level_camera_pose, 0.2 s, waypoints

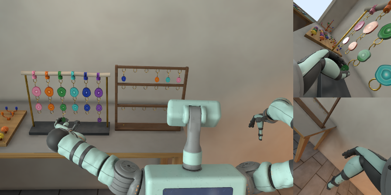R 529 683 1015, 0 100 0, -8 0 100, 81, tips 13 -10 103, 18 89 104, 3 90 105. L -407 825 1257, -7 1 100, 100 0 7, 16, tips 13 -25 104, 18 -53 105, 3 -54 105. Base. Camera 1707, 3 47 88, 100 -6 0
R632671504500600500492500600081t500500500i500500500m500500500 L398706564493501600600500507016t500500500i500500500m500500500 B500500500

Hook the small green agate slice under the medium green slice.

L398706567493500600600500507002t502486496i499509497m500505498
